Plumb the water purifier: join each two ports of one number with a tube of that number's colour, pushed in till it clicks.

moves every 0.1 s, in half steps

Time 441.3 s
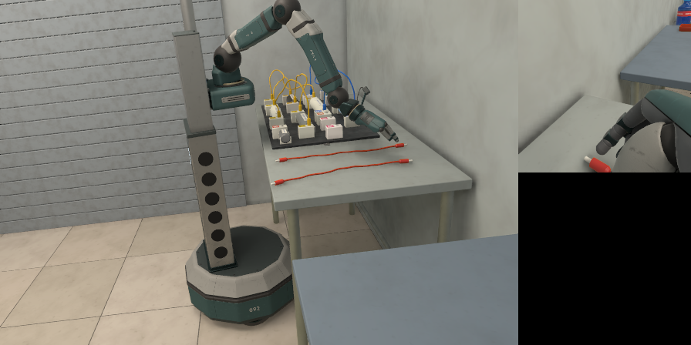C523 R606625586571569514518503402014t515526625i516567625m506543574e524514632

R511570466509520466500
R507542479507512479500
hold
hold
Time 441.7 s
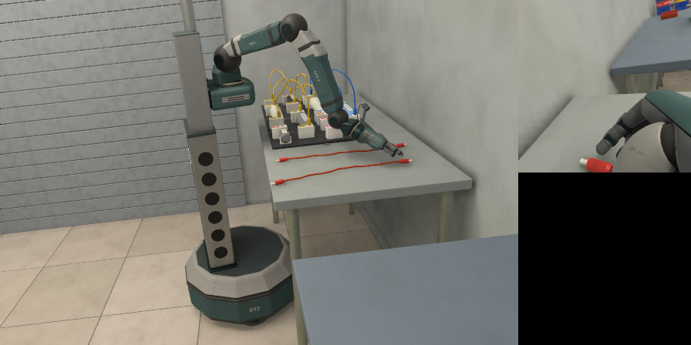C523 R608634581582556510509505401014t515526625i516567625m506543574e528527628

R498500498
hold
hold
R498500500
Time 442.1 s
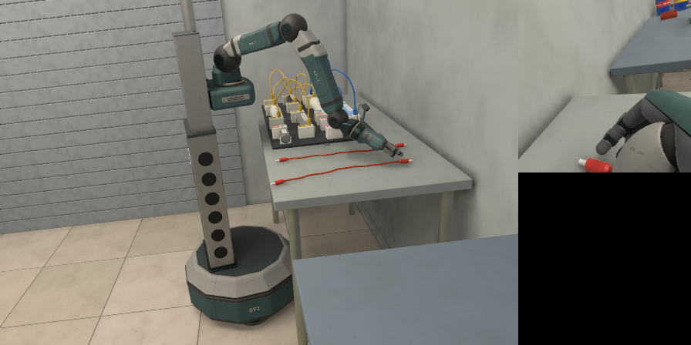C523 R608634581582556510509505400014t515526625i516567625m506543574e528527628

hold
R498500500500500500500
hold
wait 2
R512512486498500498500
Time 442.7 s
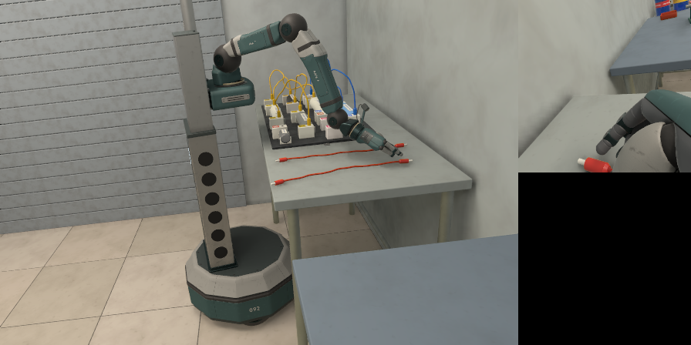C523 R607634581582556510509505400014t515526625i516567625m506543574e528527628

R522522474
R519532477500502498500
R509530491500500498500
R501524504
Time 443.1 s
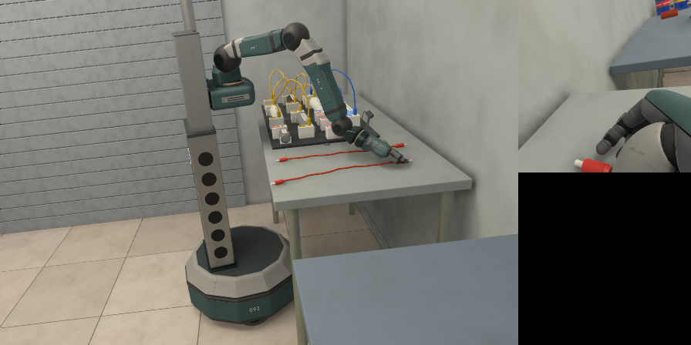C523 R611640578583556509508504400014t515526625i516567625m506543574e529534627

R500514510t500503500i500497500
R501508508t500505499m500500499
Rt500503500m499500500
R500502502t500504499i500498499m499500500
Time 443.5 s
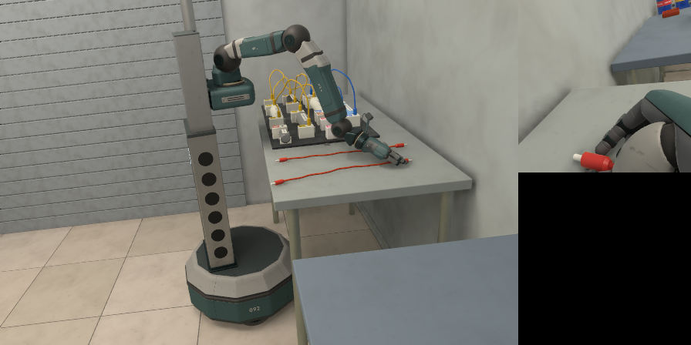C523 R611641579583555509509504400009t515530624i516564625m506543574e530536627

Rt500507498i500494498m500500497
R500502500t501509498i501492498
Rm501500497
Rt500504499i500496499m500500497
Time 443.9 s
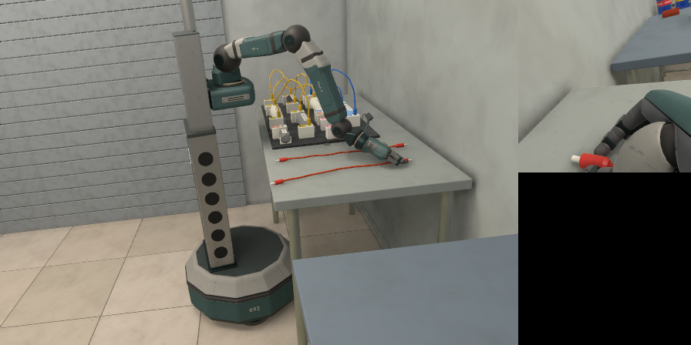C523 R611641579583555509509504400002t516535623i516560624m507543570e530536627

Rt500505499i500495499m500500497
Rm500500497
Rt500506499i501494499m500500497
Rt500503499i500497499m500500497
Rt500502500i500499500m500501498
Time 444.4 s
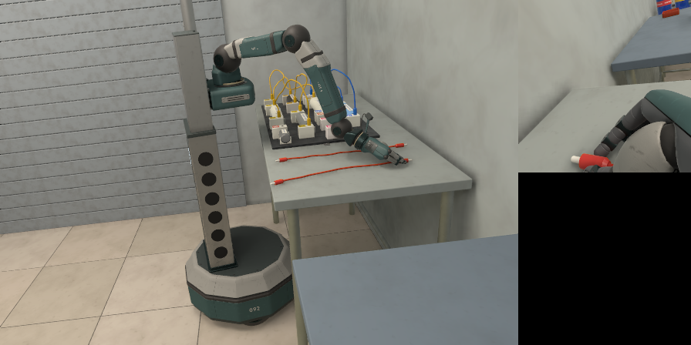C523 R611641579583555509509504400003t515534624i516560624m507544566e530536627

hold
Rt500503499
Rt500504499i500497499
R500502500t500505499i500496499
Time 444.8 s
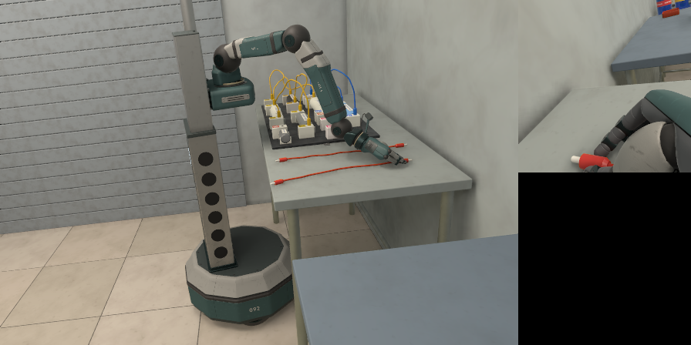C523 R611641579583555509509504400003t515534624i516560625m507544565e530536627

R500498500t500507498i501493498m500500499
R500480502t501511496i502490496
R503456508502500502500t501510497i502491497m500500498
R509428531507496505500t501511497i501490497
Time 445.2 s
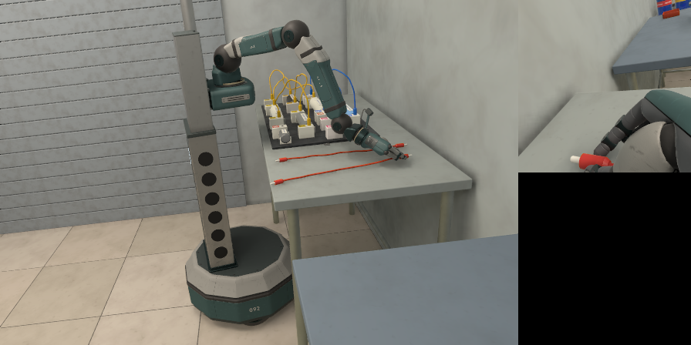C523 R611636580582556510509505401002t515535624i516560624m507545564e529532628

R515414558513494508500i501489497
R523404577518492511500t501511496
R524402585521492515500t501512496i502487496
R527404591525492518500t502513496i503486495m500501500
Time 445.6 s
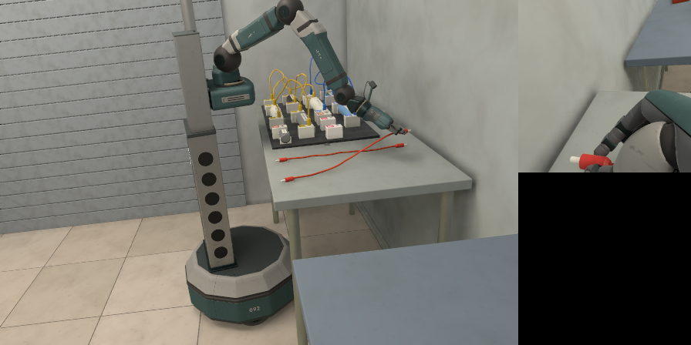C523 R615617596577561522513518403001t515536624i516560625m507544563e526512637

R528410597528494522500
R531416602531496529500
R533424606534498535500
R534434608537502543500
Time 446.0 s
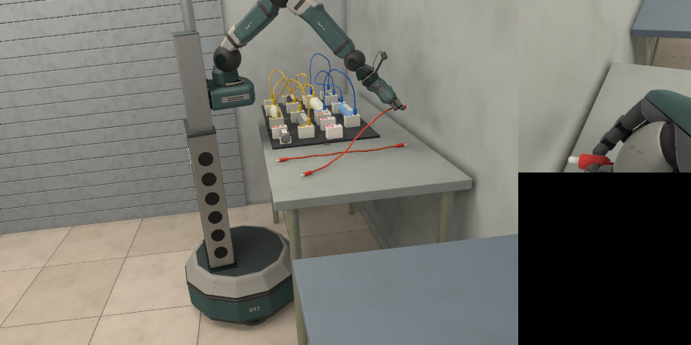C523 R620601616563568537508542410002t515536624i517560625m507545563e522498649

R534444608536504547500
R531454604532506549500
R524464601529508552500
R502470599525512555500
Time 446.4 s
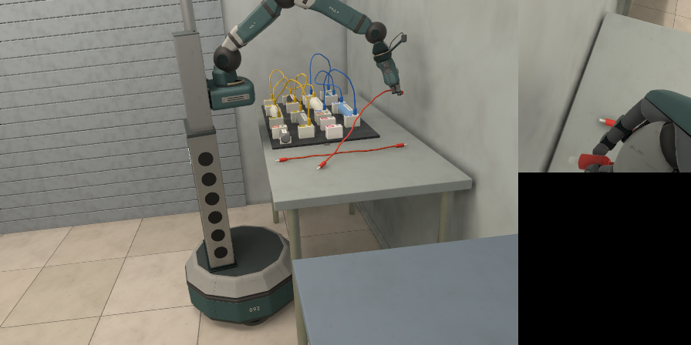C523 R624592637540576551485560421002t515536624i517560625m507545563e526499657

R477474597521514557500
R454480594515514558500
R440488591511514557500
R431504588507514558500
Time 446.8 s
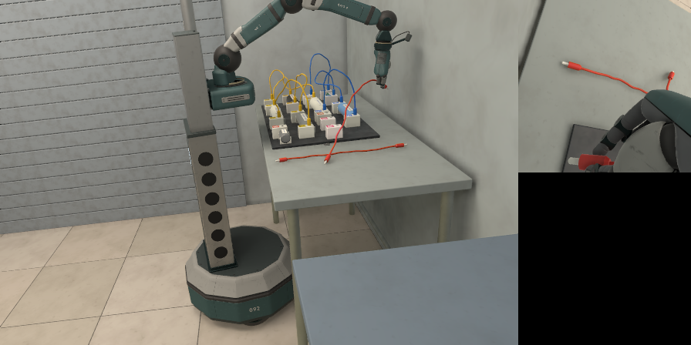C523 R613589656515582556454556431002t515536624i517560625m507545563e531504663

R427518585504512560500t504513496i501486495
R422536581500510561500
R413544577495510558500
R401544567492508550500
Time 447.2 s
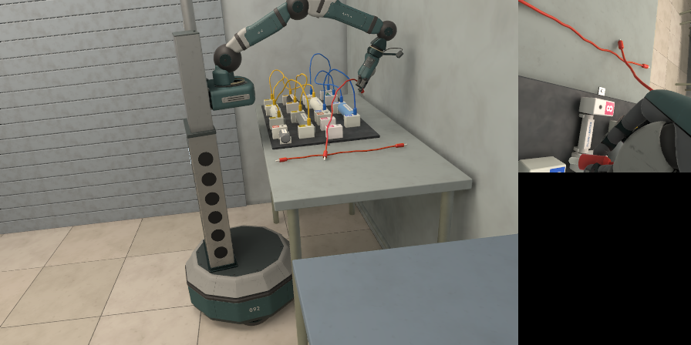C523 R596596673486583554431531434002t516536624i516560625m507545563e536510670

R392542558491504544500
R395544549490502538500
R407550541491500532500
R430556532493498521500
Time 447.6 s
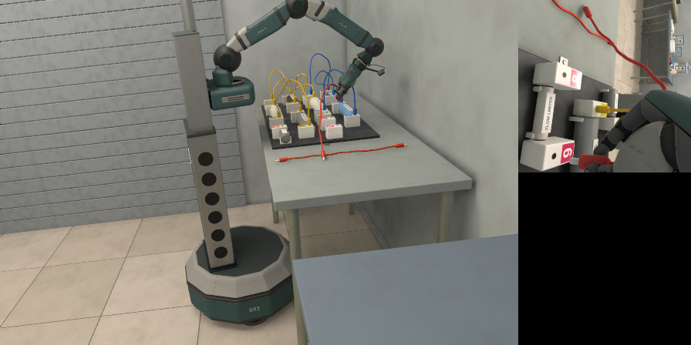C523 R575605682467581549425509434002t516536624i516560625m507545563e536510676

R451560522496498513500
R468558513499498504500
R477552510500498502500
R489532506
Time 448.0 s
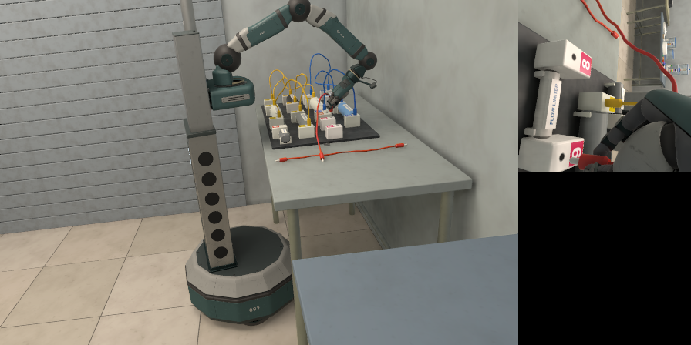C523 R568616685463580548426506433002t516536624i516560625m507545563e538513679

hold
hold
hold
hold
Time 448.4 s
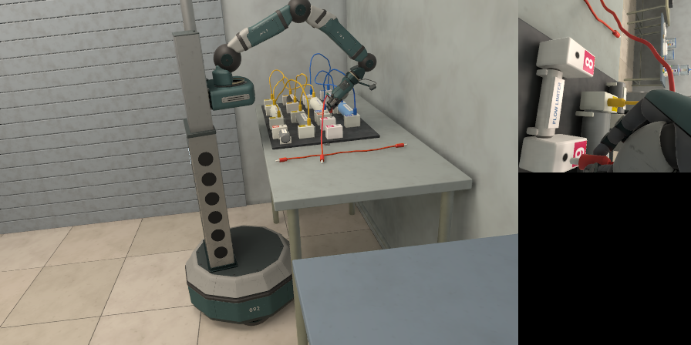C523 R568617685463580548426506433002t516536624i516560625m507545563e538514679

hold
R502498500500500500500
hold
hold
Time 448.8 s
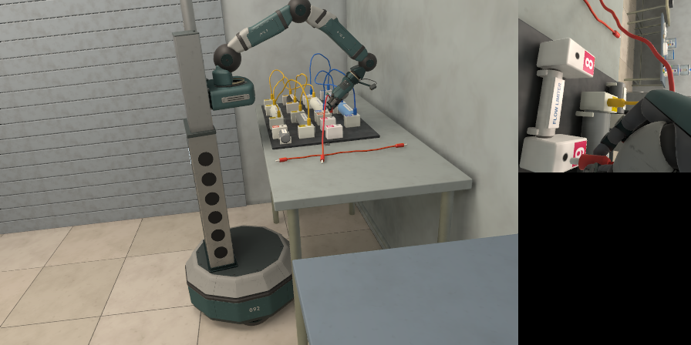C523 R569617685463580548426506433002t516536624i516560625m507545563e538514679

hold
R496506501
R494512499
R496512499
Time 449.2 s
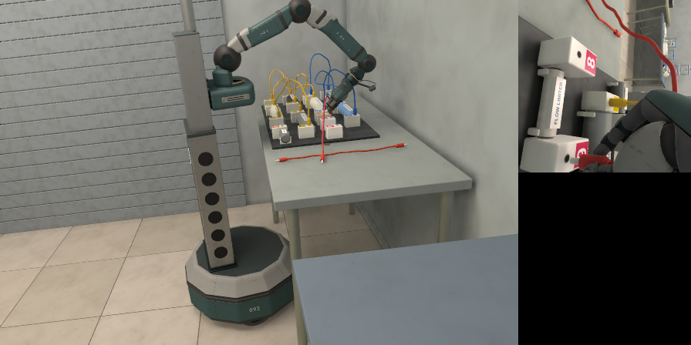C523 R568618685463580548426506433002t516536624i516560625m507545563e539514679

R498510498
R500508500
R500508500
R500508502498502502500
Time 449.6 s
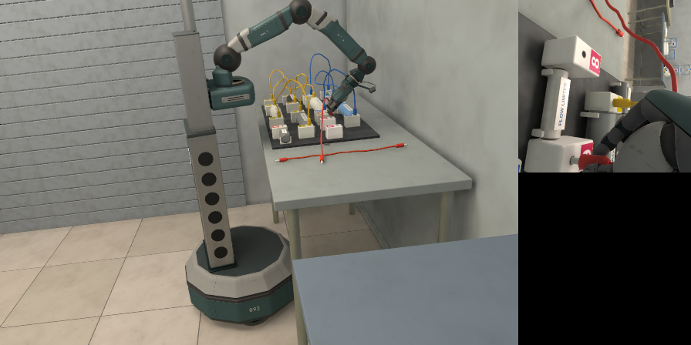C523 R568620685463580548426506433002t516536624i516560625m507545563e539515679

R501508504495502505500
R501508506493504507500
R499508506493502507500
R498506502497502505500
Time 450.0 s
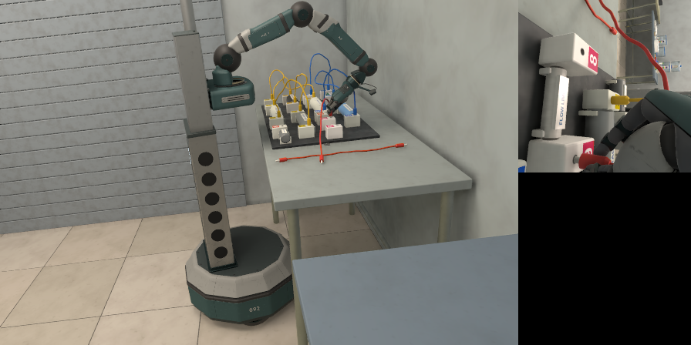C523 R568621685461580545425500434002t516536624i516560625m507545563e540518680

hold
hold
hold
R505504503493504509500
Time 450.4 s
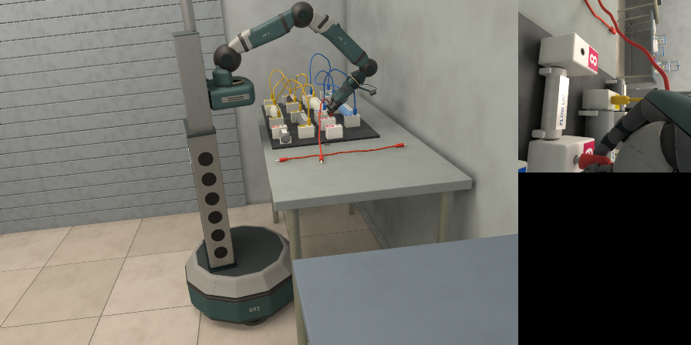C523 R568621685461580545424499435002t516536624i516560625m507545563e541519680

R507504505488506516500t504520492i503479491
R507508503488506514500t505528487i505472486
R502512500t505528487i506471486
R500514500498502502500
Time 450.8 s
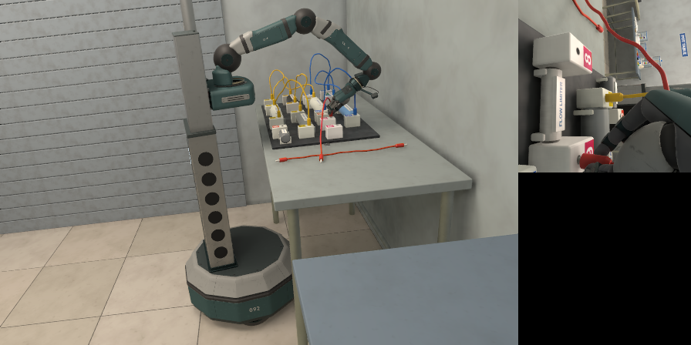C523 R569622686456580542422490438000t515537623i516560625m507545563e543525681

R500518500
R500520500i506470485
R500522500500500500500
Rt505527487i506470486
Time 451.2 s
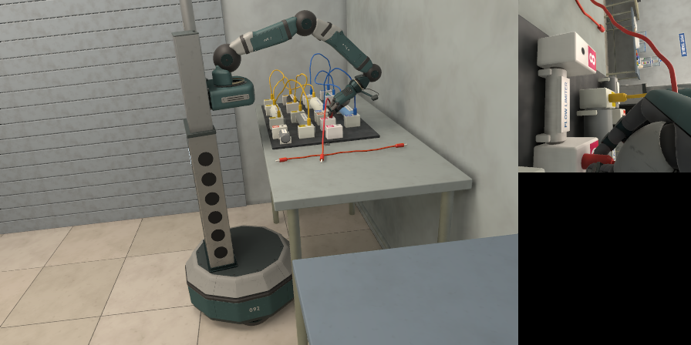C523 R569624686455579542422489438000t514538623i516561625m507545563e544527681

R500514502
hold
hold
R498504502
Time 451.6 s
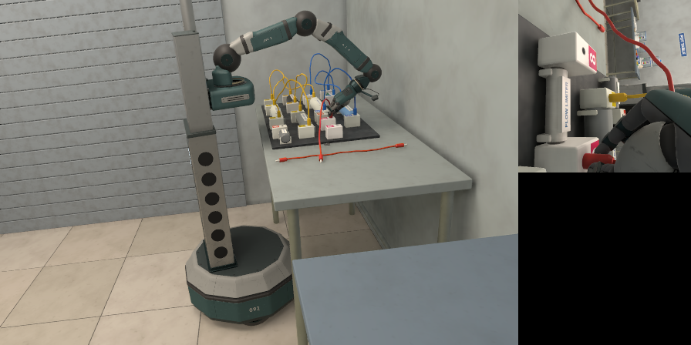C523 R569624686455579541422489438000t513539622i515561625m507545563e544527681

R498498502
R500498502
Rt503520491i504476490
Rt500507498i501492498
